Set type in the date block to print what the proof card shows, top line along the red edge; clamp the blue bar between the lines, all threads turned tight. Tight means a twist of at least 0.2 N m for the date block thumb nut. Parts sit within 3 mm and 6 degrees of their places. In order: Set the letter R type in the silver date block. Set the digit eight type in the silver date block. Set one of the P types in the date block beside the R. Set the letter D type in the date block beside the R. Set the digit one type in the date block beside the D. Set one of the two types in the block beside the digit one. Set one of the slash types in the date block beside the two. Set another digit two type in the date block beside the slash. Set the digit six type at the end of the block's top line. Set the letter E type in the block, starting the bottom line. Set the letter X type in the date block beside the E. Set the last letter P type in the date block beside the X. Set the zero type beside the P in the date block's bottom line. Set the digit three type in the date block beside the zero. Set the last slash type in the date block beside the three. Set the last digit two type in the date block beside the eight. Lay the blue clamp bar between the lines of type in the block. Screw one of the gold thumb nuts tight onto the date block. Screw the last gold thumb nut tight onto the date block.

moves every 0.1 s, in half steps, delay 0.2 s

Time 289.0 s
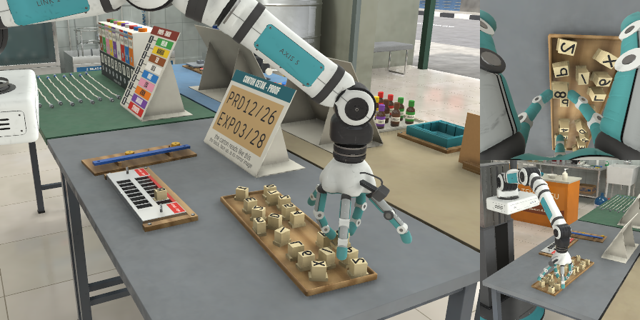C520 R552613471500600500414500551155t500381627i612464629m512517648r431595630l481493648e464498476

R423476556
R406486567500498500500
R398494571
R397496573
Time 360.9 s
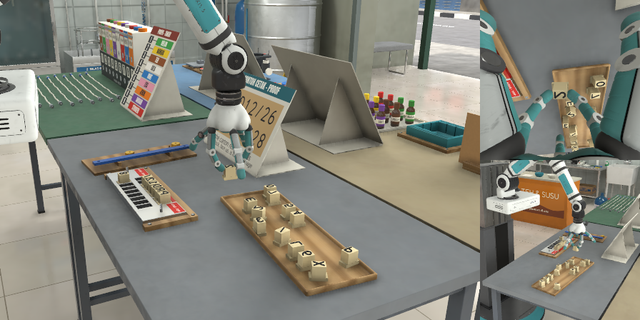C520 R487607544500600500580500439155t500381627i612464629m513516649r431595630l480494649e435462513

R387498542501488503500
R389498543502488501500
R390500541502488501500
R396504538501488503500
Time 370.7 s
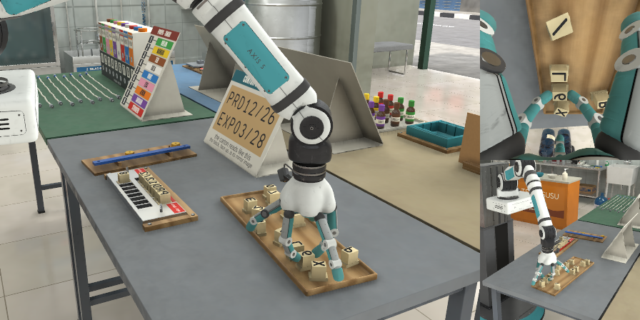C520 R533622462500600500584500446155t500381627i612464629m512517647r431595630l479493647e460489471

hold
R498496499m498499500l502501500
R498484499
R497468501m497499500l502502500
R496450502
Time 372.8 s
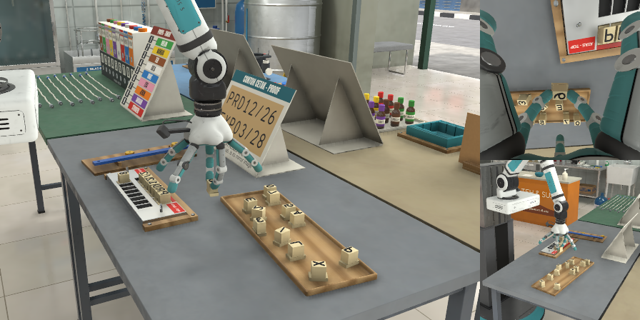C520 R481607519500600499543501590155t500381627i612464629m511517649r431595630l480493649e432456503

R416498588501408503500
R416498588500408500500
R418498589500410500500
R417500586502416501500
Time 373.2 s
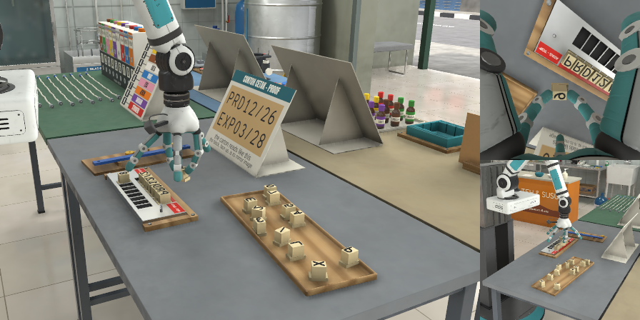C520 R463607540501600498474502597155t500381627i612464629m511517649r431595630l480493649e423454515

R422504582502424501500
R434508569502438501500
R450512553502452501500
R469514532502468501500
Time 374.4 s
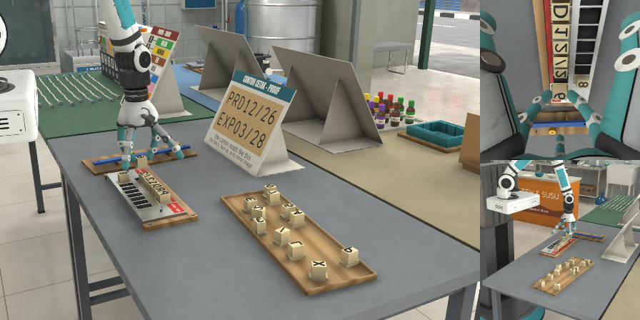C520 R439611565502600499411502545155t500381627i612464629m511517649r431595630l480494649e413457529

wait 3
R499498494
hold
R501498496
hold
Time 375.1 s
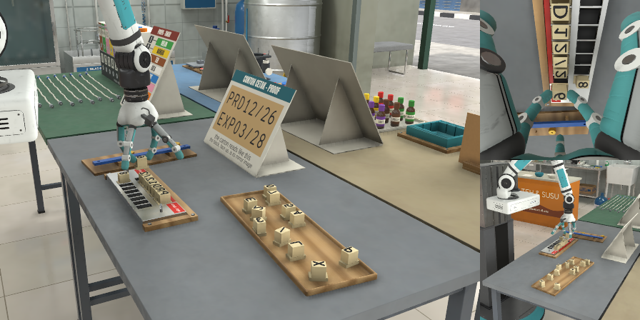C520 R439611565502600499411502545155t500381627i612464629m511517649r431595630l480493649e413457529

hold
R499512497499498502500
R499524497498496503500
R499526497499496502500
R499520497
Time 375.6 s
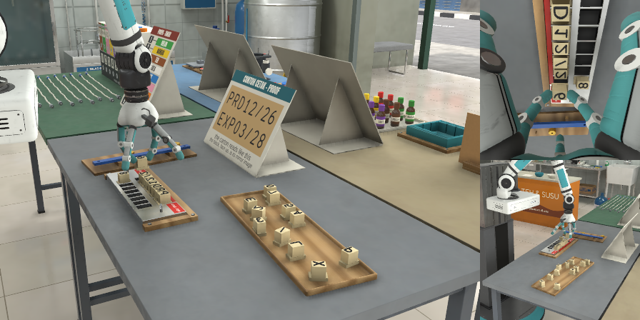C520 R439613565501600498410502544155t500381627i612464629m511517649r431595630l480493649e414459531

R498514496
R499510497
R499508497
R499506497
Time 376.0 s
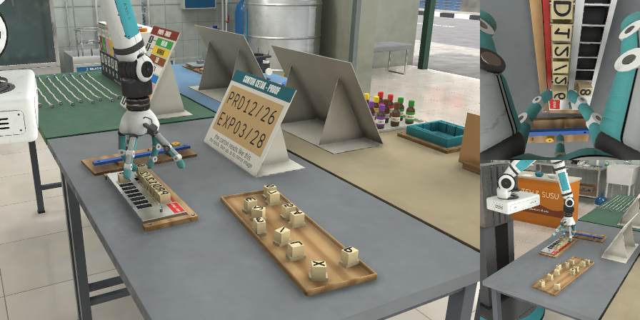C520 R439618564501600498410502543155t500381627i612464629m511517649r431595630l480493649e416462533

R498506499
R498506499
R499504497
hold
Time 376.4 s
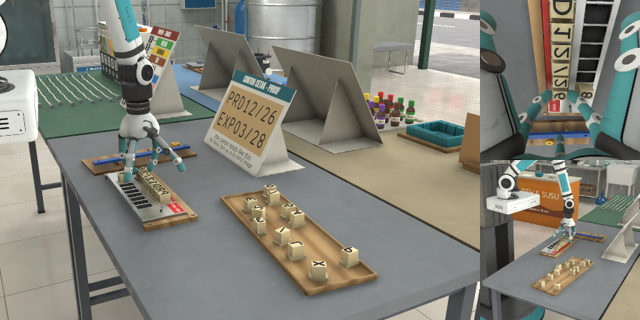C520 R439620565501600498410502543155t500381627i612464629m511517649r431595630l480494649e417463534

hold
hold
Rm502502500l498499500
hold
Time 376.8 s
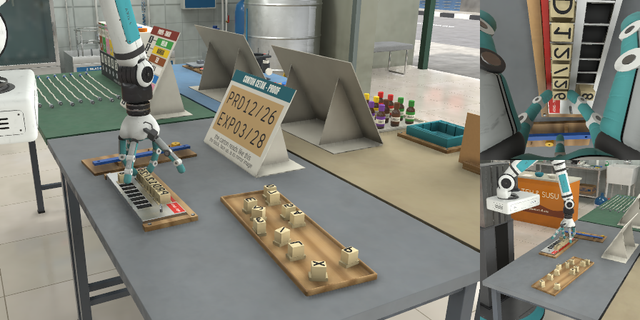C520 R439620564501600498410502543155t500381627i612464629m511517649r431595630l480494649e417463534

Rl498499500
Rm501501500l498500500
Rm501502500l498499500
Rm502502500l498499500
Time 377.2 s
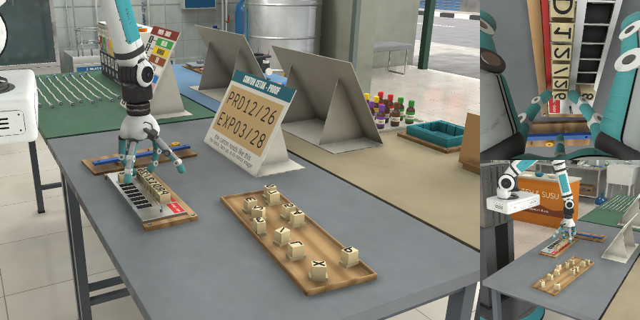C520 R439620564501600498410502543157t500381627i612464629m513519649r431595630l477493649e417463534

Rl498499500
Rm502502500l498499500
Rl498499500
Rm502502500l498499500
Rl498499500
Rm502502500
R497496498l499500499
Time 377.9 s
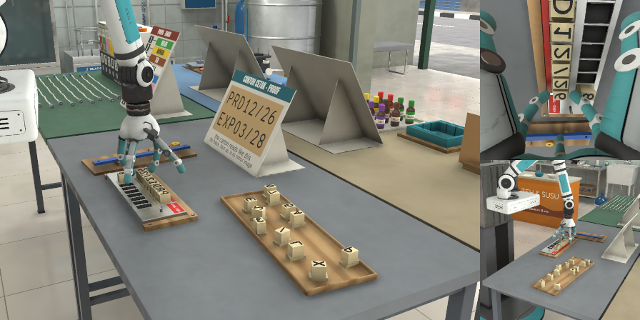C520 R439620564501600498410502543158t500381627i612464629m515521649r431595630l474491649e417463534

R497484498
R503472495m502502500l500501499
R523464484l501501499
R545464470m500500499
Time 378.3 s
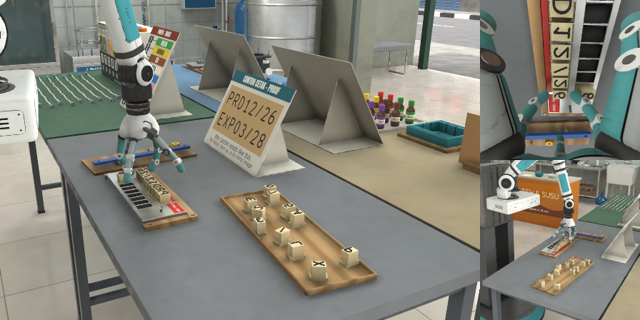C520 R439617564501600498410502543158t500381627i612464629m517523649r431595630l473491648e416461532

R571474452m499499499
R593484438
R604492433502502501500m499498499
R605496431
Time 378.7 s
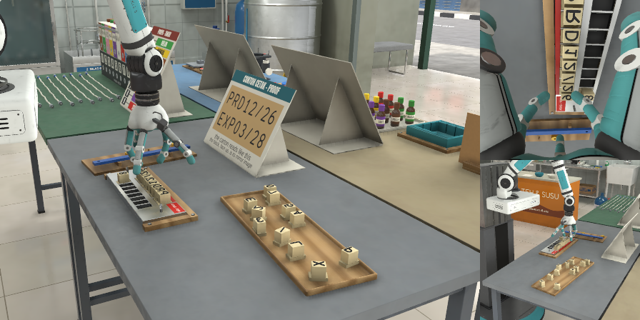C520 R451612557501600498410501543158t500381627i612464629m517523648r431595630l474492647e422458523

R605498431m499499499
R602498432
R602498432499502497500
R603500430501502498500
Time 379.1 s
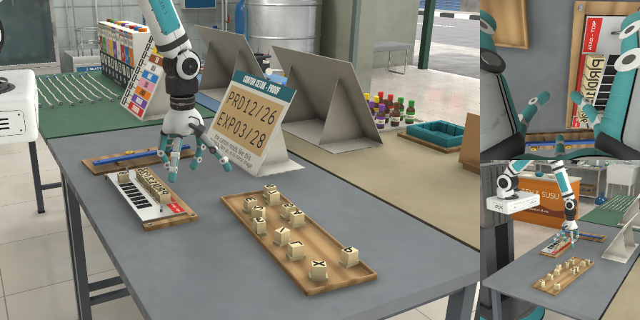C520 R475611542500600499410500543158t500381627i612464629m516521647r431595630l474492647e433461513

R602500432
R597502435
R582508447498502499500
R563512458
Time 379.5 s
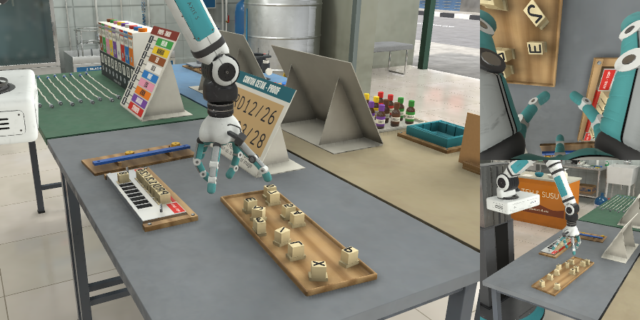C520 R497612528500600500410500544158t500381627i612464629m515521646r431595630l474492647e444467505

R538514473
R519514486501500498500
R506508495
hold
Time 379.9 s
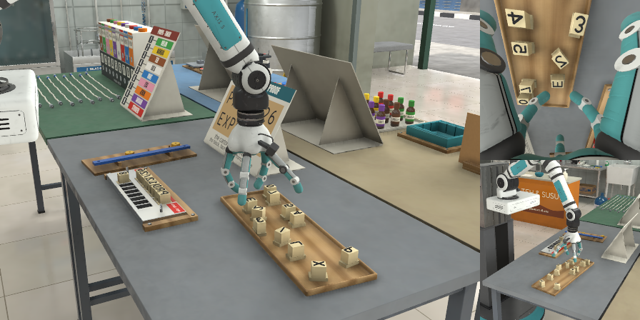C520 R510615520499600500411500545158t500381627i612464629m515521646r431595630l474492647e449473502

R498498499
hold
hold
R498516499500502500500
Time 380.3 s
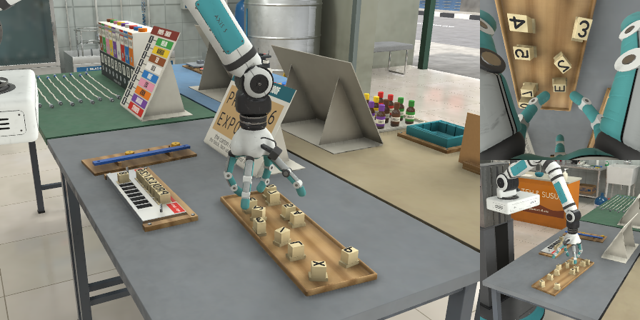C520 R510616520500600500411500545158t500381627i612464629m515521646r431595630l474492647e449473501

R498530499
R498530499
R498520499
R498510499
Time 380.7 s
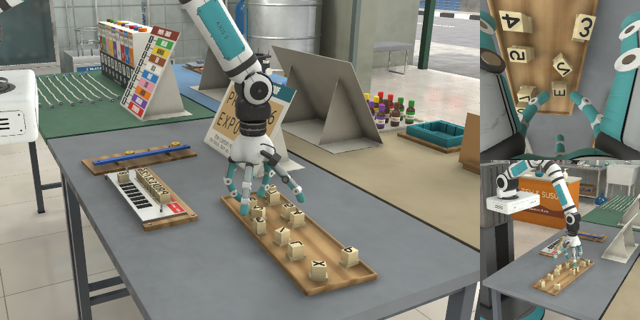C520 R510621520500600500411500546158t500381627i612464629m515521646r431595630l474492647e451476502

hold
R499498497
hold
Rm499498500l502500500
hold
Rl502500500
Rm498498500l502501500
Rl502501500
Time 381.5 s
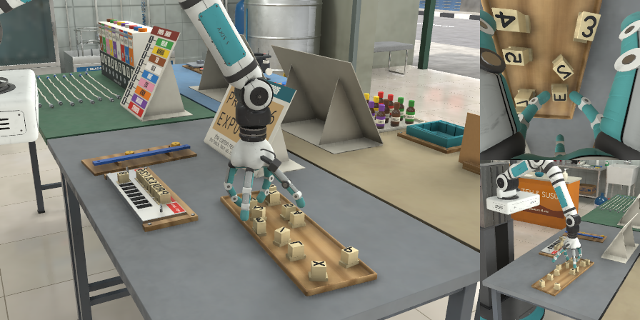C520 R510622520500600500411500546157t500381627i612464629m514519647r431595630l476492647e452477502

Rm498498500l502501500
Rm499498500l502501500
Rm499498500l502501500
Rm499498500l502501500
Rm498498500l502501500
Rl502500500
Rl503500500
Rm498498500
hold
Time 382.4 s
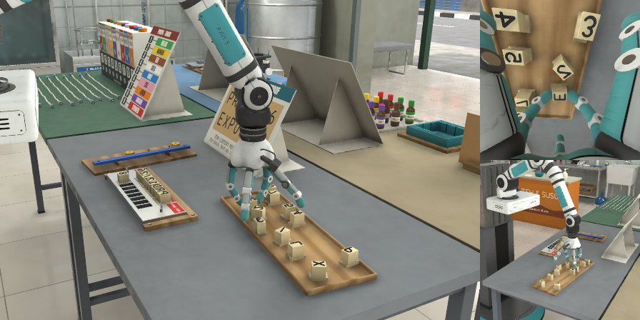C520 R510622520500600500411500546155t500381627i612464629m512517647r431595630l479493648e452477502

Rl502501500
R498496499
R498484499
R498468499
R497452498
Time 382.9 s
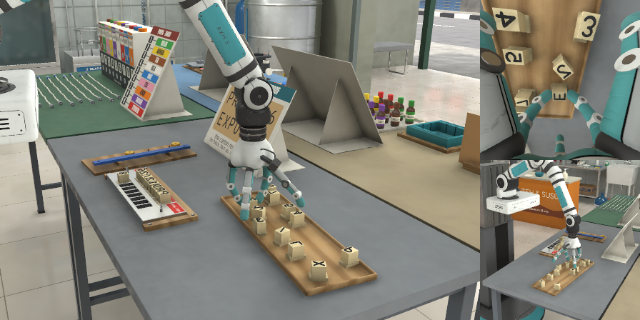C520 R510621520500600500411500546155t500381627i612464629m512516648r431595630l480493649e451476502

R494446498500504500500
R484454499500514500500
R468470500500528500500
R450480502500550500500
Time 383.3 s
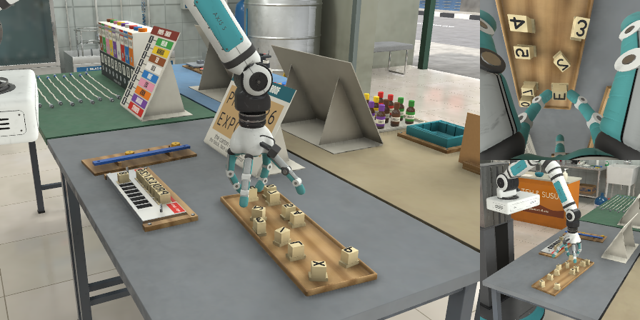C520 R509612520500600500412500548155t500381627i612464629m512516648r431595630l480493649e446469501

R436484502500568500500
R427488504500580500500
R427494504500590500500
R428498502499594502500
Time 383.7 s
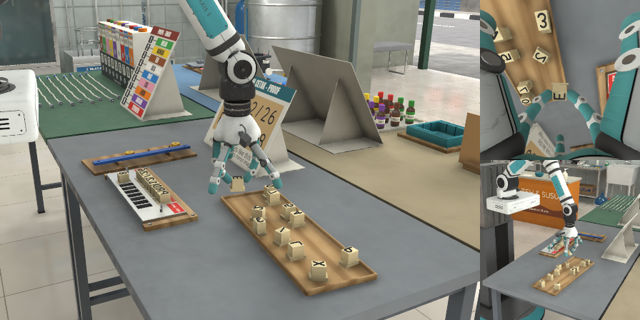C520 R498608521501600500439501579155t500381627i612464629m512516648r431595630l480493649e439462501

R428498502499594502500
R428498502500594500500
R427498504500596500500
R426498503501596503500
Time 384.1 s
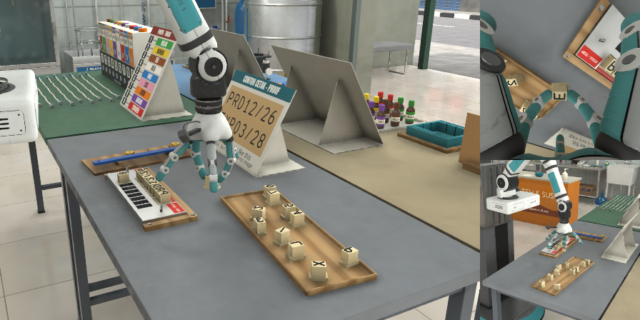C520 R482607522500600499506501600155t500381627i612464629m512516648r431595630l480493649e433456503

R426498503501596503500
R428500502500598500500
R431502502500598500500
R436502502502596501500
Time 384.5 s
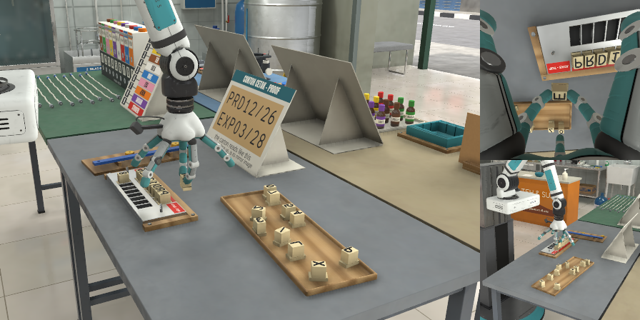C520 R466607523499600499571501570155t500381627i612464629m512516648r431595630l480493649e427452504

R441504501502598501500
R448506501501598503500
R457508500501586503500
R468510500502570501500
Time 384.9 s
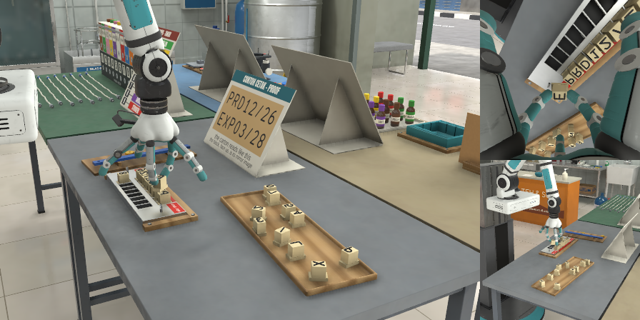C520 R453608524499600500600501504155t500381627i612464629m512516648r431595630l480493649e423450506

R479510498500548500500
R492508497500528500500
R497504498502512501500
hold
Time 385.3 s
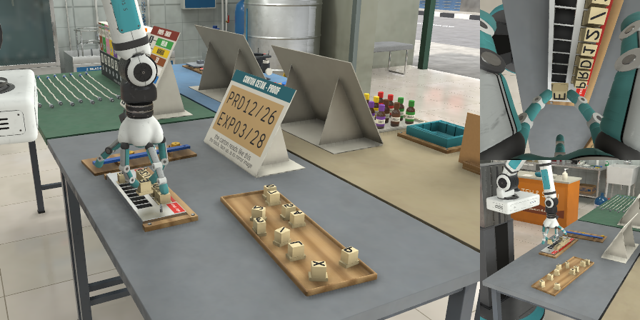C520 R447611524498600501591502459155t500381627i612464629m512516648r431595630l480493649e423451508

hold
hold
hold
R498514499
R498528499498498499500
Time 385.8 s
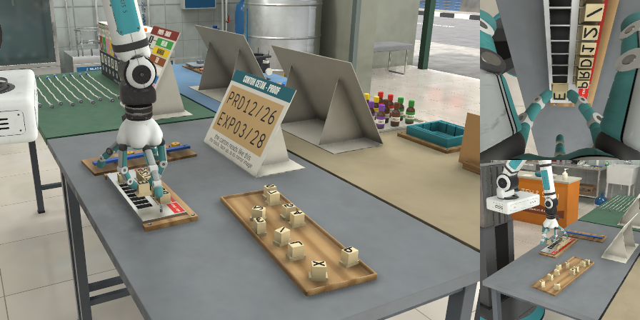C520 R447611524498600501590502456155t500381627i612464629m512516648r431595630l480493649e423451508

R498530499
R500524500
R499518497
R498512496
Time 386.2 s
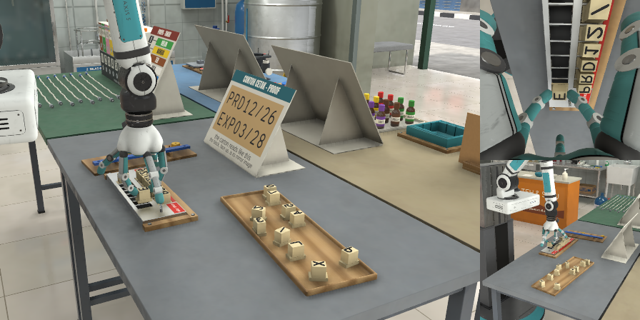C520 R447617524498600500590502456155t500381627i612464629m512516648r431595630l480493649e428456511

R499508497
R498508499
hold
R499500497
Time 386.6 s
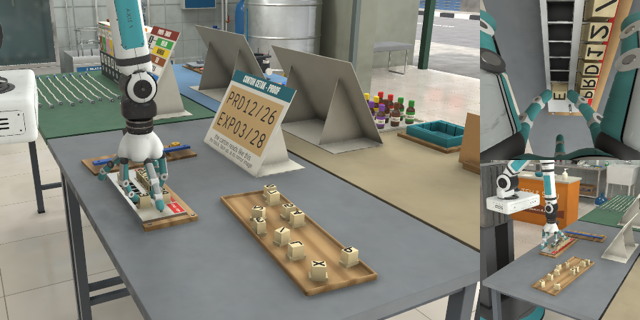C520 R446620524498600500590502456155t500381627i612464629m512516648r431595630l480493649e430458513

hold
hold
Rm501502500l497499500
Rl498499500
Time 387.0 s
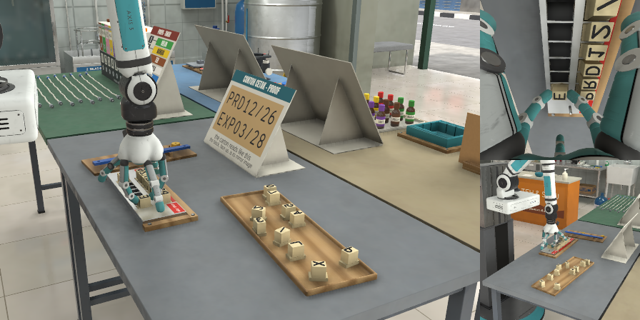C520 R447620524498600501590502457155t500381627i612464629m512516648r431595630l480493649e430458513

Rl498499500
Rm502502500l498499500
Rl498500500
Rm502502500l497500500
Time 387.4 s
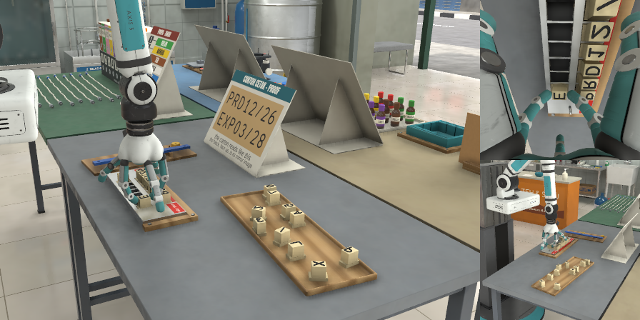C520 R447620524498600500590502457156t500381627i612464629m513518648r431595630l477492649e430458513

hold
Rl498499500
Rm501502500
hold
Rl500500499
Rm501502500
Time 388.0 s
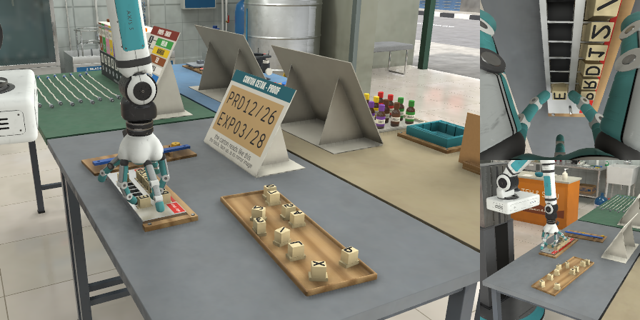C520 R447620524498600500590502457157t500381627i612464629m514519647r431595630l474491649e430458513

Rm502502500
R498486499l501501499
R502472497
R513464485l500500499
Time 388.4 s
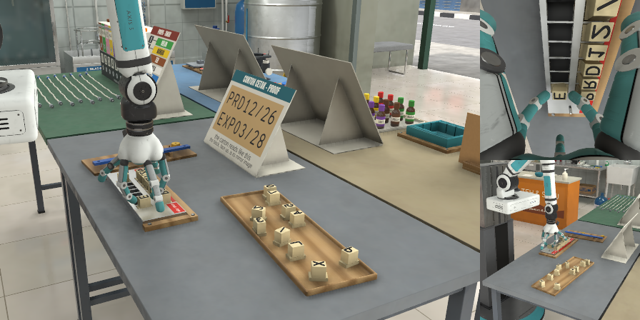C520 R447618524499600501590502457158t500381627i612464629m515521647r431595630l475492647e429457512

R532464471500502500500
R558472450500506500500
R579482433500510500500
R591492427500512500500
